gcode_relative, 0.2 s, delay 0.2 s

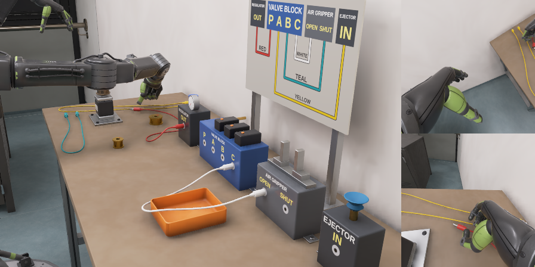R 607 -3 33, -33 26 -91, 62 78 -1, 13, tips 17 27 106, 18 67 108, 7 43 74, -10 40 66, -21 39 59. L 430 376 286, 0 0 -100, -100 0 0, 96, tips 15 12 123, 21 -106 124, 4 -106 125, -13 -107 122, -28 -104 102. Base. Camera -90 -1432 508, 53 77 -36, 82 -57 0

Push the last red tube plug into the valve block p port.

T1 G91 G1 X-1.8 Y1.8 Z-13.2 A0.0 B0.1 C-0.4 S13.4
T2 G91 G1 X0.1 Y0.3 Z-0.2
